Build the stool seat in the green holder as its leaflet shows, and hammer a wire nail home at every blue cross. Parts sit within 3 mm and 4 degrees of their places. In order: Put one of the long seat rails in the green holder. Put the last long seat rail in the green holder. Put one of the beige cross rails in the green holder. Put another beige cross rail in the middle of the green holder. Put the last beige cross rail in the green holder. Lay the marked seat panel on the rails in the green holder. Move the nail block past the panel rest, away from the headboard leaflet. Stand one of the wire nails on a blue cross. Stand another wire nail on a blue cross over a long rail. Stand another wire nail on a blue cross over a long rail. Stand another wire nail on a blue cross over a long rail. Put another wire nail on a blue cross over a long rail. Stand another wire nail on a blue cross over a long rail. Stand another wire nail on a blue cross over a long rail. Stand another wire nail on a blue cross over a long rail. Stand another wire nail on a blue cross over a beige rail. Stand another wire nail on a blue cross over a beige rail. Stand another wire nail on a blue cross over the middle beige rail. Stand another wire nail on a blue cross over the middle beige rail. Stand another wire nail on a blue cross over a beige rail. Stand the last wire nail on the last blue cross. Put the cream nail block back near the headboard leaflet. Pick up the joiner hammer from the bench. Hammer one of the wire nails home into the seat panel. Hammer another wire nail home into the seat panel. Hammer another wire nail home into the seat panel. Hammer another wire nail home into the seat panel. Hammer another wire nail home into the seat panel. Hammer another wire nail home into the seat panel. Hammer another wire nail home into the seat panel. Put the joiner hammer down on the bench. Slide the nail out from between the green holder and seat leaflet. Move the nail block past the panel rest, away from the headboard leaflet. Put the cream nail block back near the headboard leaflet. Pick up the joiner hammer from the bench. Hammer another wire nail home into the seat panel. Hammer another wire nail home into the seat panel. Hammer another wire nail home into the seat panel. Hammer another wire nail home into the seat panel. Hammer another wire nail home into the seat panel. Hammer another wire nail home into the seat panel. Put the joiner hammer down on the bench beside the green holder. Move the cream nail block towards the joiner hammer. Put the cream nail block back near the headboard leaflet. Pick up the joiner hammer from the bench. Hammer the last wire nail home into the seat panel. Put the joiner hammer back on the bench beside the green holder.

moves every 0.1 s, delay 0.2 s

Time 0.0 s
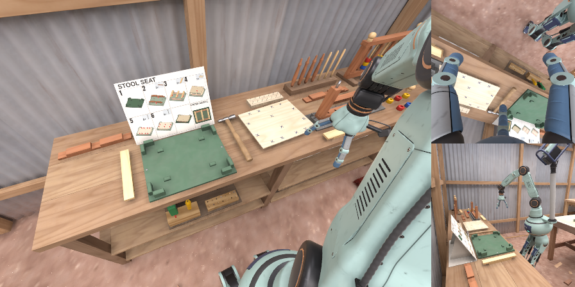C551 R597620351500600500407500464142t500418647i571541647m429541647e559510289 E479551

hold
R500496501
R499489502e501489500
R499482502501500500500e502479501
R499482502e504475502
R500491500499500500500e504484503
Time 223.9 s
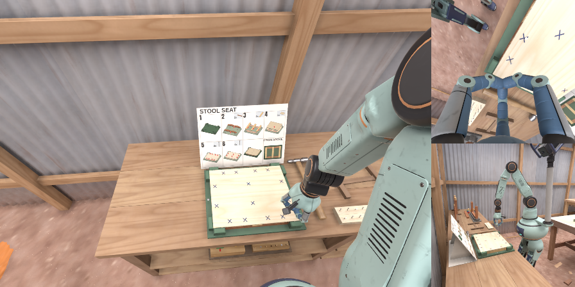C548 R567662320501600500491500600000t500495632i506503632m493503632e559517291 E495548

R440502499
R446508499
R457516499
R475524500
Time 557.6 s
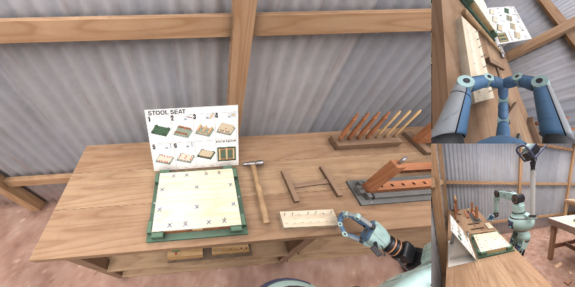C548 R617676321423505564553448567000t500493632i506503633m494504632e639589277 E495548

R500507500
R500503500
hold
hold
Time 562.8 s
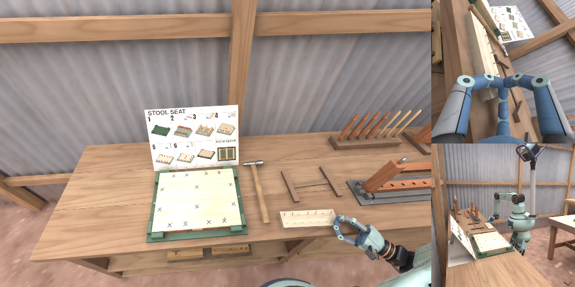C548 R617682320423504564553448567000t500493632i507504633m494504632e640596276 E495548

Ri503502500
hold
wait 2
R501500499m500499500
R502500498
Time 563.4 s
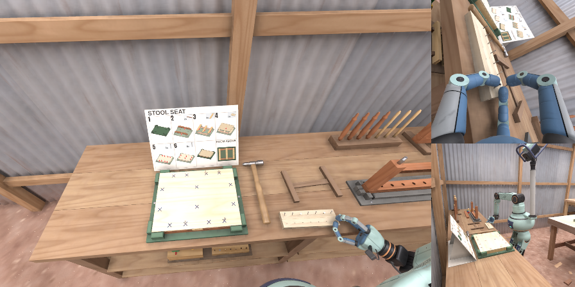C548 R617682320423504564553448567013t500485632i512507633m487508632e640596276 E495548

R504500497
R506499495
R506497494
R506494494
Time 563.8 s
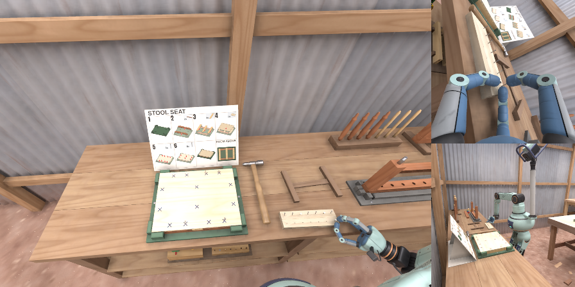C548 R618682319423504564553448567013t500485632i512507633m487507632e640597276 E495548

R505495495
R503498498
hold
hold
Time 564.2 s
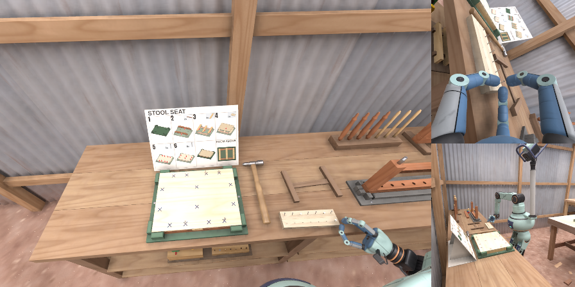C548 R620680317423504564553448567013t500485632i512507633m487507632e641595273 E495548

hold
R500489500
R500476500t500499500i501501500m499501500
R499463500
R497458500497498499500
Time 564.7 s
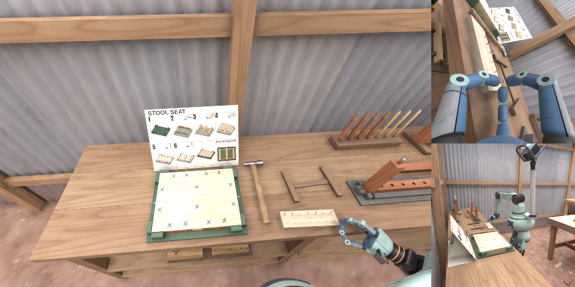C548 R620679317423504564553448567013t500485632i512507633m487507632e641594273 E495548

R487475500488492495500i501500500
R477497500479487492500
R474508498474485489500
R477511495473485486500
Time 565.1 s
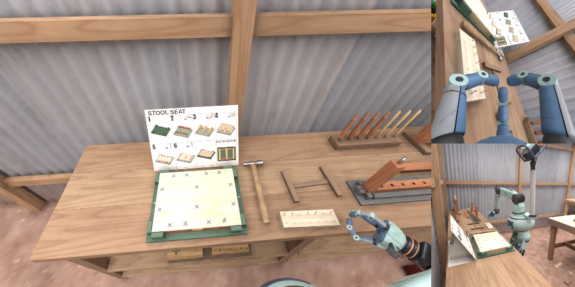C548 R618665317421512560548452573015t500484632i513508633m486508632e637575275 E495548

R482511492474486483500
R487509491476487481500
R494506491478488478500
R500504492481490475500
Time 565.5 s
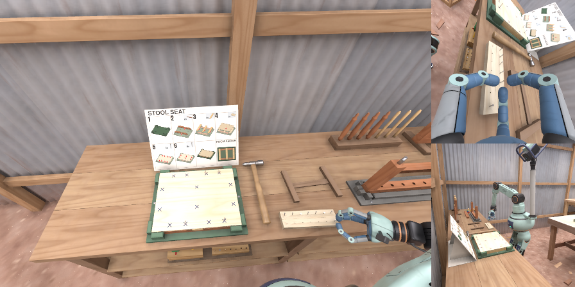C548 R608670314417547531523478595016t500484632i514508633m486508632e628560284 E495548

R505500495484491472500
R509496499487492470500
R514491506492493468500
R517487513497494467500
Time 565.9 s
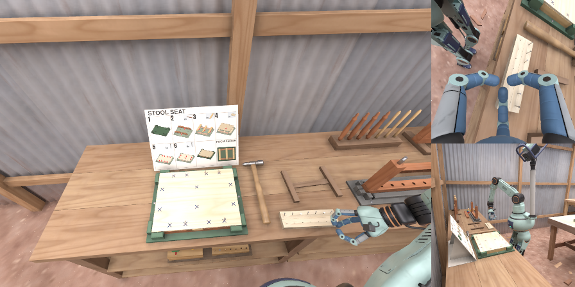C548 R608673309439579502504501600016t500484632i514508633m486508632e613545290 E495548

R516483521503494468500
R514485526506494470500
R508506519505496481500
R503529509503499492500
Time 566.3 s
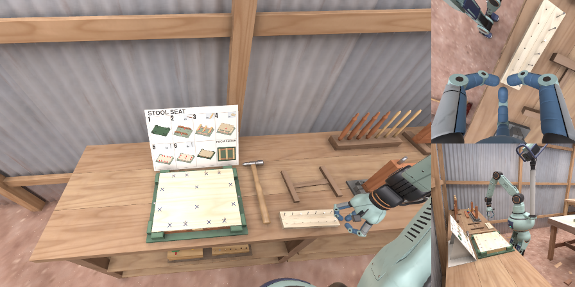C548 R616668315482598495497505600016t500484632i514508633m486508632e595530291 E495548

R502534502501500498500
R501525500
R499512499
hold
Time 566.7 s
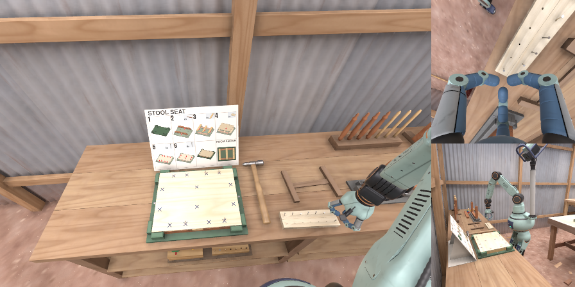C548 R618676320500600500495500600016t500484632i514508633m486508632e593533297 E495548

hold
hold
hold
R499506500
R498512500
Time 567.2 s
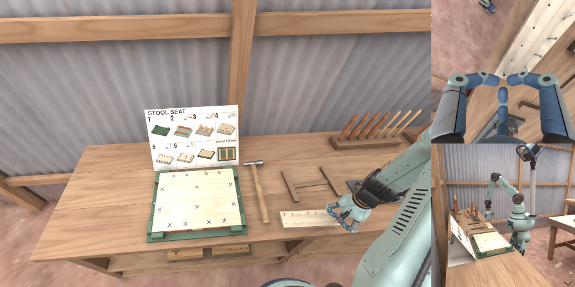C548 R618679320500600500494500600016t500484632i514508633m486508632e595535298 E495548

R499514500
R500512500
R500511500
R499510500
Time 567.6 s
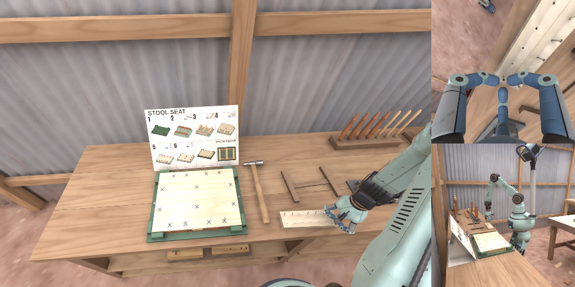C548 R618683320500600500494500600016t500484632i514508633m486508632e596538300 E495548

hold
R500502500
hold
Rt500505500i495498500m504498500
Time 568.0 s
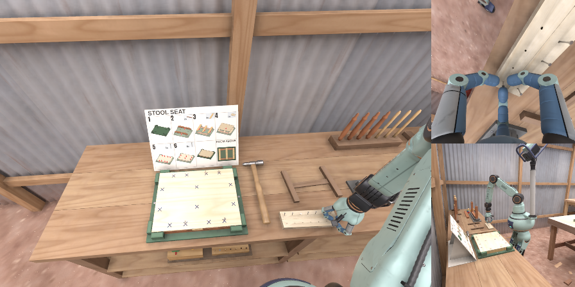C548 R618687320500600500494500600016t500484632i514508633m486508632e597541302 E495548

hold
Rt500505500i495497500m504498500
Rt500504500i495497500m504498500
Rt500504500i495497500m504498500
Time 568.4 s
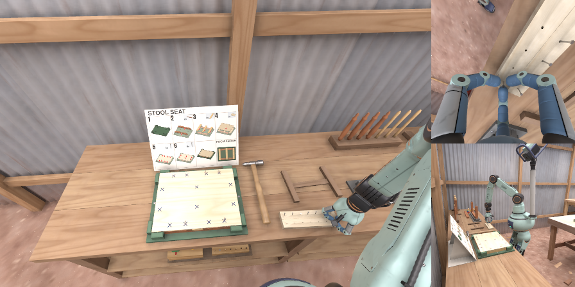C548 R618687320500600500494500600010t500488632i511507633m488507632e598541302 E495548

Rt500504500i495497499m504498500
Rt500505500i496498499m504497500
Rt500503498i495497496m505497497
Rt500510491i486492486m514492486
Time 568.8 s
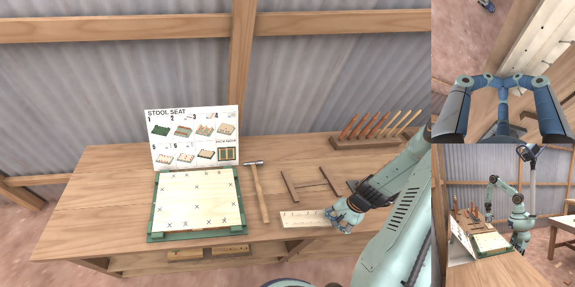C548 R618687320500600500494500600000t500492633i506504633m492505633e598541302 E495548

Rt500515485i478487475m522487475
Rt500517484i476487473m524487473
Rt500516485i477487475m523487475
hold
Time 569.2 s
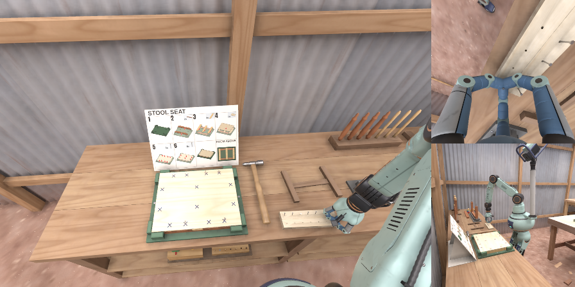C548 R618687320500600500494500600000t500494632i505503632m493504632e598541302 E495548

hold
R500498500
R500496500
R500495500
R500496500
R500497500
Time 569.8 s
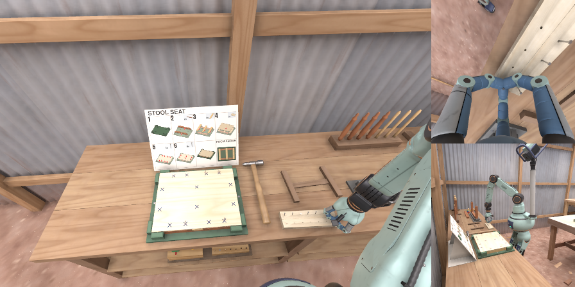C548 R618686320500600500494500600000t500495631i505503632m493504632e597541302 E495548

hold
hold
hold
hold
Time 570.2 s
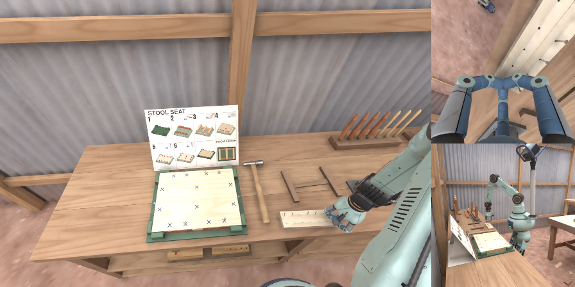C548 R618685320500600500494500600000t500495631i505503632m493504632e597540301 E495548

R500494500
R500487500
R500481500
R500478500
R500479500
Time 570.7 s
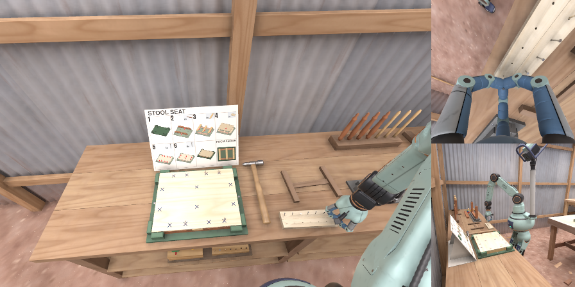C548 R618681320500600500494500600000t500495631i505503632m493504632e596537300 E495548

R500483500
R500490500i477488476m523487474
hold
hold
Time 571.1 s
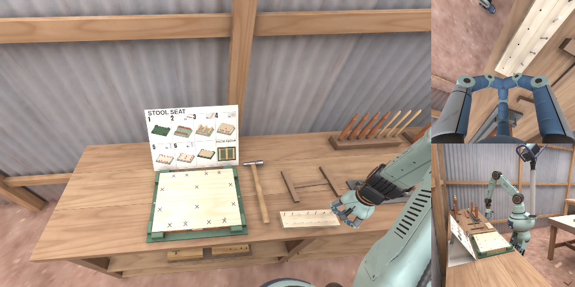C548 R618673320500600500494500600000t500495631i505503632m493504632e592531295 E495548

hold
B500502500
B500506500
B500512499
B500519499
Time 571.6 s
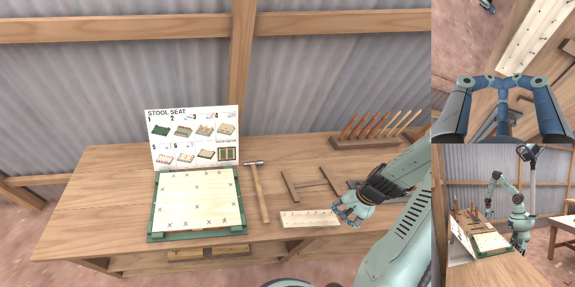C548 R617673320500600500494500600000t500495631i505503632m493504632e591531295 E495548

B500524499
B500528499
B500531499
B500534499
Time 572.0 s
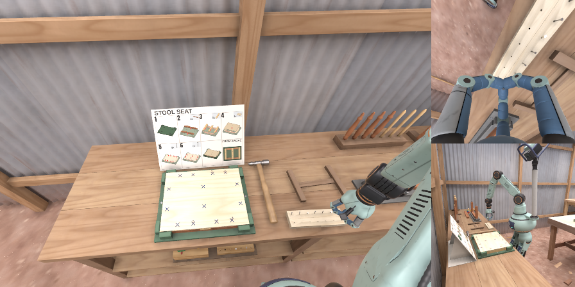C548 R618672320500600500494500600000t500495631i505503632m493504632e593531295 E495548

B500534499
Rt500516486i477488477m524488473 B500534498
B500532498
B501529499
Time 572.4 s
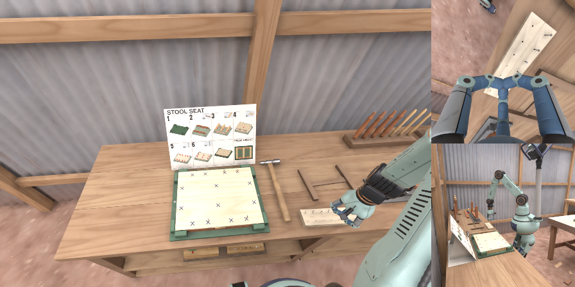C548 R618672320500600500494500600000t500495631i505503632m493504632e594530295 E495548

B501525500
B500520499
B500514499
B500507500
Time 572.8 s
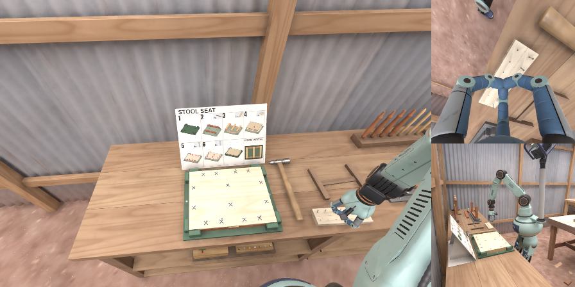C548 R618672320500600500494500600000t500495631i505503632m493504632e593530295 E495548

hold
hold
hold
hold
